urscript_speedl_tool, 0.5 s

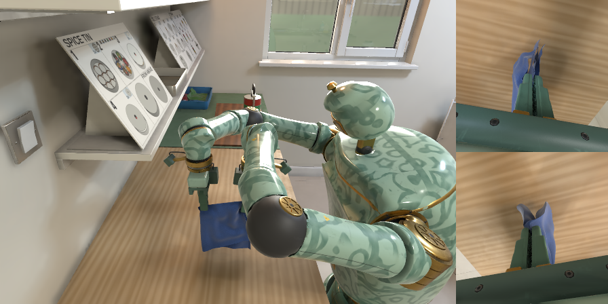R -56 507 637, 7 100 -2, 7 1 100, 3. L 56 507 631, -12 99 2, -8 1 -100, 2. Base. Camera 676, 1 47 88, 100 -2 0

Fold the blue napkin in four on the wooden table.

speedl(in_tool([0.004, 0.135, 0.000, 0.00, 0.00, 0.00]), a=5) # right
rq_move(251) # right
speedl(in_tool([-0.004, -0.134, 0.003, 0.00, 0.00, 0.00]), a=5) # left
rq_move(255) # left
set_base([0.000, 0.000, 0.000])
